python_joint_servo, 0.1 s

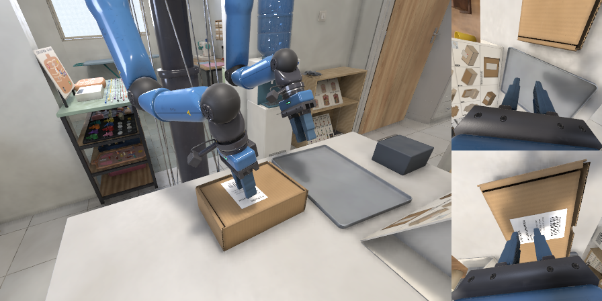R joints -21 16 87 11 -97 -70, 510 -5 888, 3 22 -98, -100 -5 -4, 30. L joints 0 -15 127 -1 -79 93, 448 224 941, 53 3 -85, -85 -5 -53, 30. Torso joints 745. Base. Camera 872 -197 1234, -80 32 -51, 40 91 -5
right.servo_j([-0.365, 0.277, 1.521, 0.195, -1.684, -1.229])
right.gripper.move(0.030)
left.servo_j([0.008, -0.267, 2.209, -0.025, -1.383, 1.623])
left.gripper.move(0.030)
torso.move(0.745)
base.move(0.000, 0.000, 0.000)

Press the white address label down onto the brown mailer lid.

right.servo_j([-0.385, 0.208, 1.628, 0.190, -1.719, -1.200])
left.servo_j([0.008, -0.267, 2.209, -0.025, -1.382, 1.623])
